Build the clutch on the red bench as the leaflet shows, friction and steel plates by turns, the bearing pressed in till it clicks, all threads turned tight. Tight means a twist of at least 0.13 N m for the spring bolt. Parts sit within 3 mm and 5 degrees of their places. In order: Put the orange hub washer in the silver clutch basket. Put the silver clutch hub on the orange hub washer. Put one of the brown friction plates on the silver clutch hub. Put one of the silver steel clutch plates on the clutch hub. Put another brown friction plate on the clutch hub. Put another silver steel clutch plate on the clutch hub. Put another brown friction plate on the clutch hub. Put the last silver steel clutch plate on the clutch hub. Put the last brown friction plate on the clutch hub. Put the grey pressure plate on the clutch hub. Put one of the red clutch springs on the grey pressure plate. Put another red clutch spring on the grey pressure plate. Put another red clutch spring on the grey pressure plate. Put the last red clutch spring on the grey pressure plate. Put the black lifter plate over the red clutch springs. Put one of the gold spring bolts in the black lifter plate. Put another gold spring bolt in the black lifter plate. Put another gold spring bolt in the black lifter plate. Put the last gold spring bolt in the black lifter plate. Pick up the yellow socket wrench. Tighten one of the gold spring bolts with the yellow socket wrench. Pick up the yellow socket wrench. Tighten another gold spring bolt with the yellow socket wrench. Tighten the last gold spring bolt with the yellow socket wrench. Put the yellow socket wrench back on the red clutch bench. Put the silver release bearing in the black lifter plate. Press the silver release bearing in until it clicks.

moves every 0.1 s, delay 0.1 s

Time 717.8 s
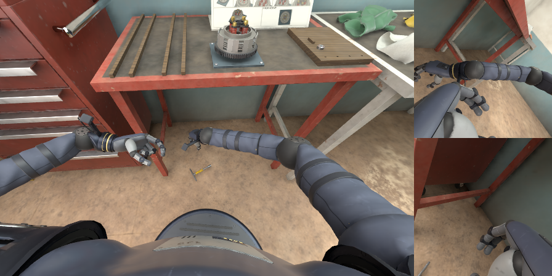C555 R484673361500600500448500585036t515521624i524572625m506573625r490541566l479539559e562593303 L458608308576519437441478422040t515481625i524426625m507425626r491460566l479461559e366575254

R500526500e498523499 L500525500e501524500
R500524500e498523499 L500524500e501523500
R500521500e499521500 L500521500e500521500
R500519500e500520500 L500520499e500520500
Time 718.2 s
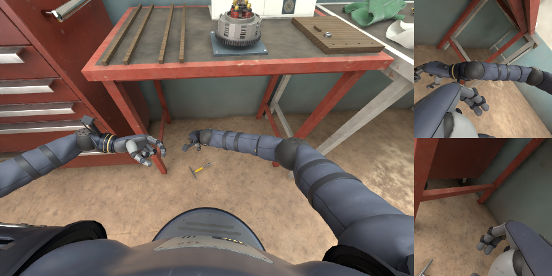C555 R484674360500600500448500585036t515521624i524572625m506573625r490541566l479539559e562594303 L458609308576519437441478422040t515481625i524426625m507425626r491460566l479461559e367576253

R500520500e500520500 L500520499e500520500
R500519500e500520500 L500519500e500520500
R501520500e500520500 L500520500e500520501
R501519500e500520500 L500520500e500520501
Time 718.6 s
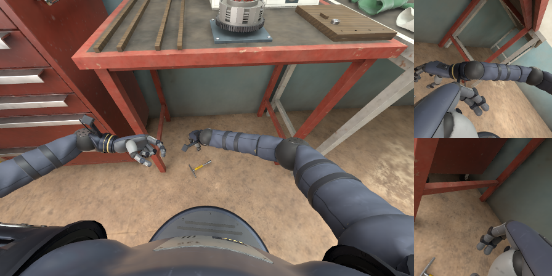C555 R484674360500600500448500585036t515521624i524572625m506573625r490541566l479539559e562594303 L458609308576519437441478422040t515481625i524426625m507425626r491460566l479461559e367576253

R500519500e500520500 L500519500e500520500
R500519500e500520501 L500519500e500519500
R500521500e499521500 L501521500e500521501
R500521500e499521500 L500521500e500521501
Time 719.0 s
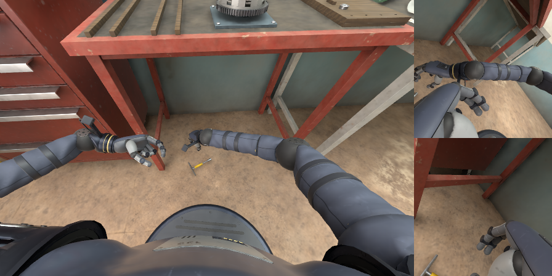C555 R484674360500600500448500585036t515521624i524572625m506573625r490541566l479539559e562594303 L458609308576519437441478422040t515481625i524426625m507425626r491460566l479461559e367576253

R500520500e500520500 L500520500e500520500
R500519500e500520500 L500519500e500519500
R500519500e500520500 L500519500e500520500
R500519500e500520501 L500519500e500520500
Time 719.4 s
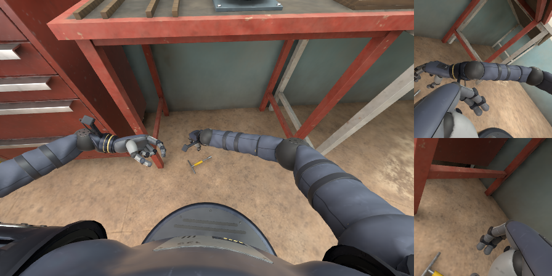C555 R484674360500600500448500585036t515521624i524572625m506573625r490541566l479539559e562594303 L458609308576519437441478422040t515481625i524426625m507425626r491460566l479461559e367576253

R500519500e500520501 L500519500e500520500
R500521500e500521500 L500521500e500520500
R500521500e500521500 L500521500e500520500
R500521500e500521500 L500521500e500521500
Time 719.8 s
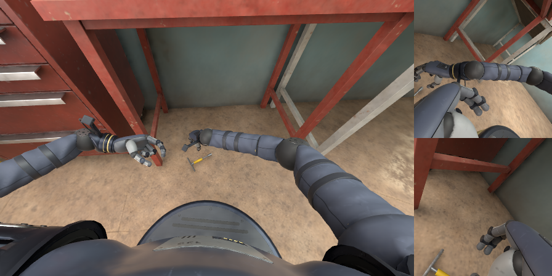C555 R484674360500600500448500585036t515521624i524572625m506573625r490541566l479539559e562594303 L458609308576519437441478422040t515481625i524426625m507425626r491460566l479461559e367576253

R500520500e500521500 L500521500e500521500
R500521500e500521500 L501521500e500521500
R500521500e500521500 L501520500e500521500
R500520500e500520500 L500520499e500520500
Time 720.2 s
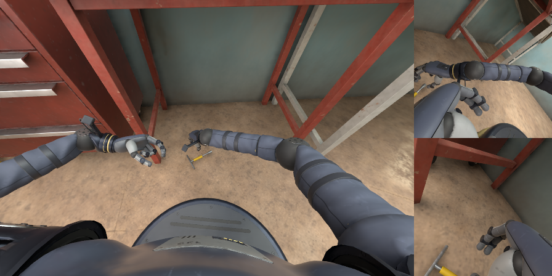C555 R484674360500600500448500585036t515521624i524572625m506573625r490541566l479539559e562594303 L458609308576519437441478422040t515481625i524426625m507425626r491460566l479461559e367576253

R500518500e500519500 L500519499e500519500
R500519500e500519500 L500519500e500519500
R500519500e500520500 L500519500e500520500
R500520500e500520500 L500520500e500520500
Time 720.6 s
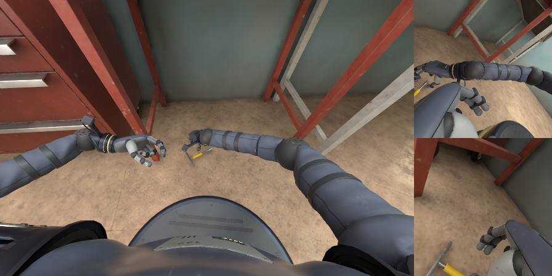C555 R484674360500600500448500585036t515521624i524572625m506573625r490541566l479539559e562594303 L458609308576519437441478422040t515481625i524426625m507425626r491460566l479461559e367576253

R500519500e500520500 L500519500e500520500
R501519500e500519501 L500519500e500520500
R500517500e501518501 L500517500e499518500
R500514500e502517502 L500514500e499515501
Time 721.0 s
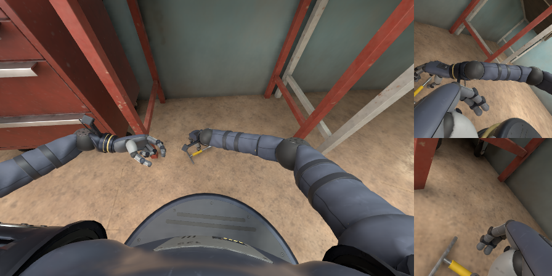C555 R484673360500600500448500585036t515521624i524572625m506573625r490541566l479539559e562594303 L458609308576519437441478422040t515481625i524426625m507425626r491460566l479461559e366576253

R500509500e502512501 L500509500e499511501
R500505500e500506501 L500505500
Re499502500
hold
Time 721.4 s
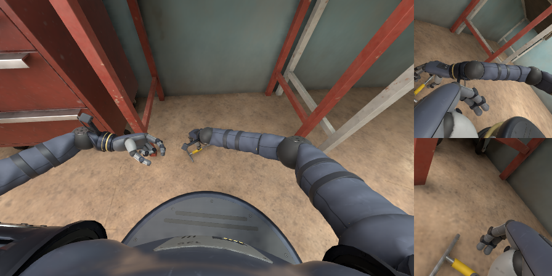C555 R484672360500600500448500585036t515521624i524572625m506573625r490541566l479539559e563593303 L458607308576519437441478422040t515481625i524426625m507425626r491460566l479461559e366575253

hold
R500510499i500499500
R500519498500501500500t501508499i500496499m500496499r500500499l500500499
R500524498500502500500t500502500i500499500m500498500r500499500l500499500
R500522499500502500500t501508499i500496499m500496499l500500499
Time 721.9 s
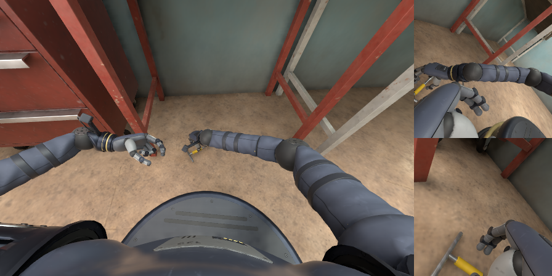C555 R484678360500600500449500586029t515526624i524569625m506570625r490540565l479539559e560597301 L458607308576519437441478422040t515481625i524426625m507425626r491460566l479461559e366575253

R501518499t500498501i500501501m500500501r500500501l500500501
R500513499
R501510500
R500509500
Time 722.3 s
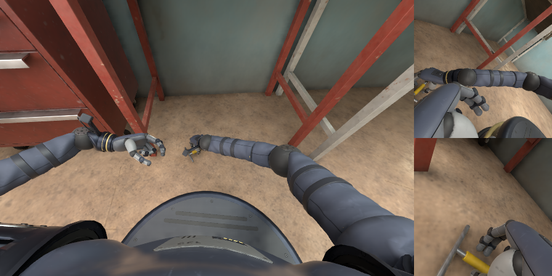C555 R484684360500600500450500586031t515525625i524570626m506570626r490540566l478539560e557600299 L458607308576519437441478422040t515481625i524426625m507425626r491460566l479461559e366575253

hold
Ri500501500
hold
hold
R501507498500501499500i501502500
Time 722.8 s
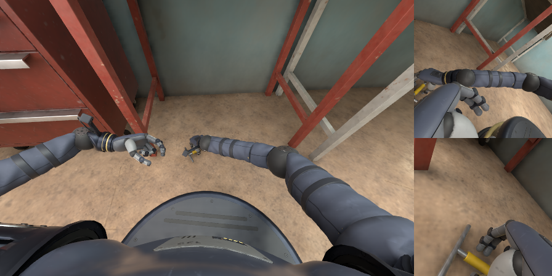C555 R484685360500600500450500586032t515523625i523569626m506570625r490540566l478539560e556600300 L458607308576519437441478422040t515481625i524426625m507425626r491460566l479461559e366575254

R502507497
hold
Rt501501500
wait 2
R501504498i500501500
R501502498m501500500
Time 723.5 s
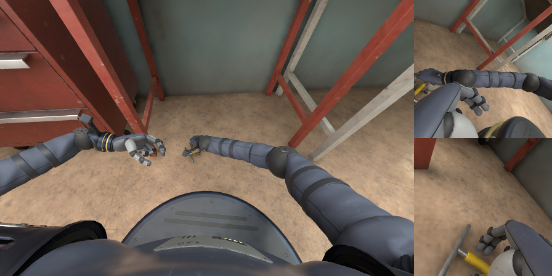C555 R484685360501600500450500587032t515524624i524570625m506571626r490540566l478539560e556600300 L458607308576519437441478422040t515481625i524426625m507425626r491460566l479461559e366575254

R501501498m501499499
hold
Rt501499500i500499500
hold
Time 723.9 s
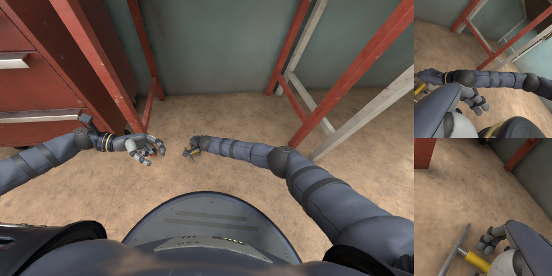C555 R484685359501600500450500587032t515524624i524572625m507570625r490540566l478539560e557600299 L458607308576519437441478422040t515481625i524426625m507425626r491460566l479461559e366575253

Rt500504500i500496500m499497501
Ri500495500m499496501
Ri500494500m499496500
Rt500504500i500493500m500495500
Rt500504500i499493499m500495500
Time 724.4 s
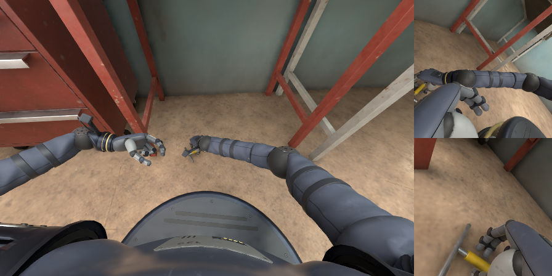C555 R484684360500600500451500587023t515529624i524569626m506565625r490540566l478539560e557600299 L458607308576519437441478422040t515481625i524426625m507425626r491460566l479461559e366575253

Rt500504500i499492499m500495500
R501501499t500504500i499492499m500495500
Rt500499500m500495500
Ri500495500m500499500
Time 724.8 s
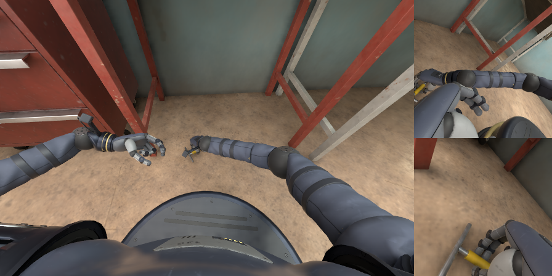C555 R484684359500600500450500587014t515532625i523561625m506561626r490540566l478539560e557600299 L458607308576519437441478422040t515481625i524426625m507425626r491460566l479461559e366575253

Rt500505498i500499499m500497498l501500499
Rt501514496i499496498m500494497r500500497l501500498
Rt502521494i499492497m499491496l501500497
Rt502520493i499491497r500500497
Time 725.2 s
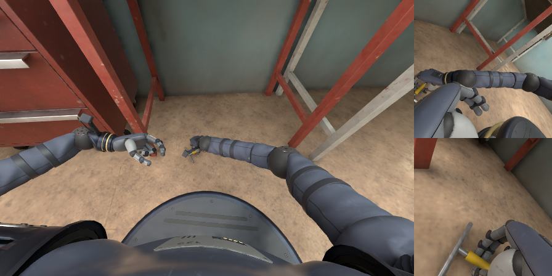C555 R484685359501600500450501587011t515533624i523559625m506559625r490540564l479539558e557600299 L458607308576519437441478422040t515481625i524426625m507425626r491460566l479461559e366575253

Rm499491496r500500497l501500497
Rr500500497
Ri498491497r500500497l500500498
Rr500500497l500500498
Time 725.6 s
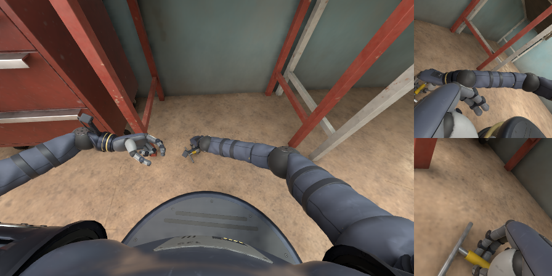C555 R484685359501600500450501587010t515534624i524559625m506559625r490540561l479539555e557600299 L458607308576519437441478422040t515481625i524426625m507425626r491460566l479461559e366575253

R500499501
R500494501r500501497l500501498
R500488500
R499481500e509490507
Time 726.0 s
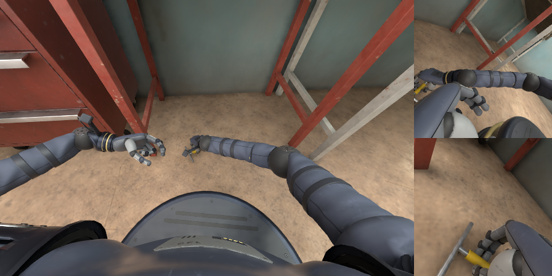C555 R484681359501600500450500587010t515534624i523559625m506559625r490541557l479540552e558599300 L458607308576519437441478422040t515481625i524426625m507425626r491460566l479461559e366575253

R500478500t501518494r499501499l500501499
R500477500
R500480500
R500487501r500501499l500501499
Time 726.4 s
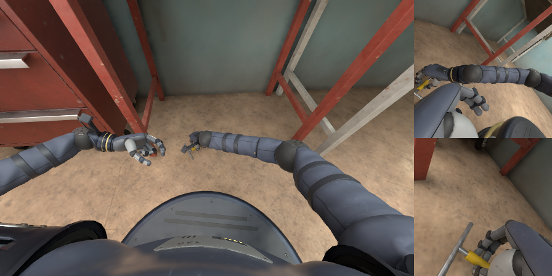C555 R484673359501600500451500587010t515534624i523559625m506559625r490542557l478541552e563595302 L458607308576519437441478422040t515481625i524426625m507425626r491460566l479461559e366575253

R500495500
hold
hold
R508493494500496500500
R518485486500492500500
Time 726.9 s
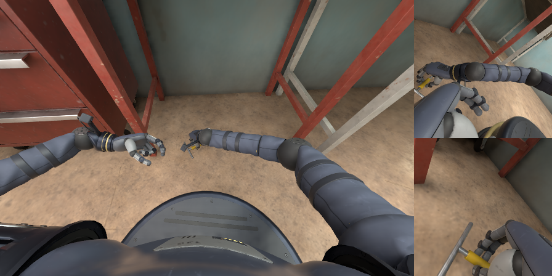C555 R485672359501600500450500587010t515534624i523559625m506559625r490542556l478542551e565594303 L458607308576519437441478422040t515481625i524426625m507425626r491460566l479461559e366575253

R529477479500489500500e546482501
R534473474500486500500e552477498
R537471472500484500500e554473495
R538472470499484500500e551470492
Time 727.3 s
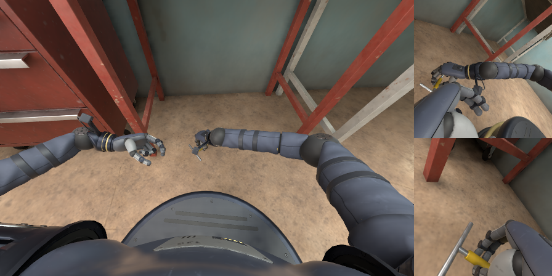C555 R497662350501600501435500576010t515534624i523559625m506559625r490542556l478542551e586585302 L458607308576519437441478422040t515481625i524426625m507425626r491460566l479461559e366575253

R538474471499485500500e546469490
R536475472499485501500e542469487
R536477472499485500500e539467485
R536477473499485500500e536464484
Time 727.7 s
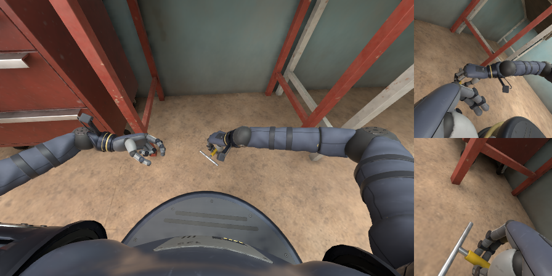C555 R513651338500600501420499560010t515534624i523559625m506559625r490542556l478542551e605572296 L458607308576519437441478422040t515481625i524426625m507425626r491460566l479461559e366575253

R537478473499485500500
R537479473499485500500
R536479472499485500500
R536479472499485500500
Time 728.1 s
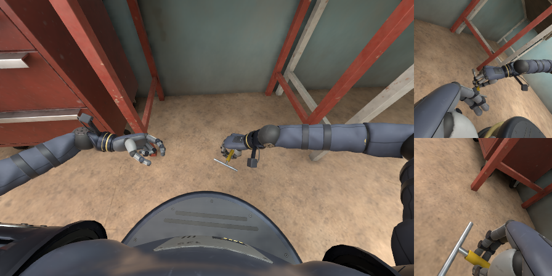C555 R528642326500600501409500542010t515534624i523559625m506559625r490542556l478542551e618558287 L458607308576519437441478422040t515481625i524426625m507425626r491460566l479461559e366575253

R536479473499485500500
R535480474499486500500
R528483479499488500500
R520488485500491500500
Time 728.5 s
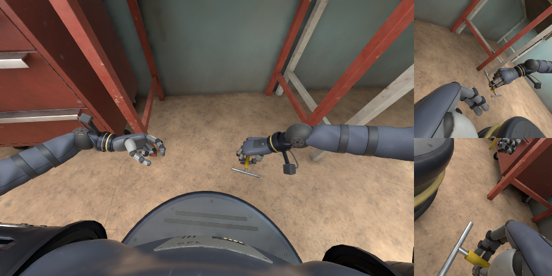C555 R544633314500600500402500521010t515534624i523559625m506559625r490542556l478542551e629552272 L458607308576519437441478422040t515481625i524426625m507425626r491460566l479461559e366575253

R511493492
R504497497
hold
hold
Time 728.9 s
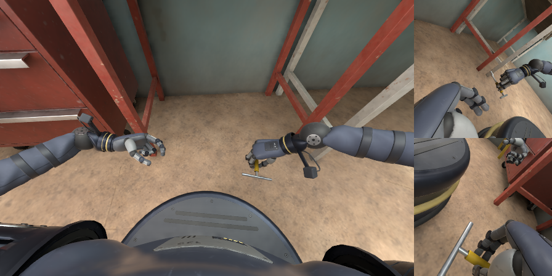C555 R547631312500600501401500517010t515534624i523559625m506559625r490542556l478542551e631552269 L458607308576519437441478422040t515481625i524426625m507425626r491460566l479461559e366575253

R500499500 L500499500
R500497500e499495502 L500497500e500497500
R500493500e499491502 L500493500e500493500
R500490500e500489501 L500490500e500490500
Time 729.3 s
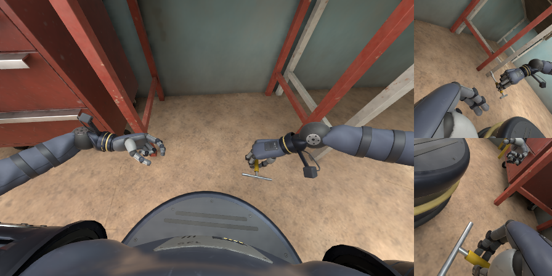C555 R547631312500600500401500517010t515534624i523559625m506559625r490542556l478542551e631551269 L458607308576519437441478422040t515481625i524426625m507425626r491460566l479461559e366575253

R500487500e500487500 L500487500e500487500
R500483500e500484500 L500484500e500484500
R500480500e500481500 L500481500e500481500
R500478500e500479500 L500478500e500479500
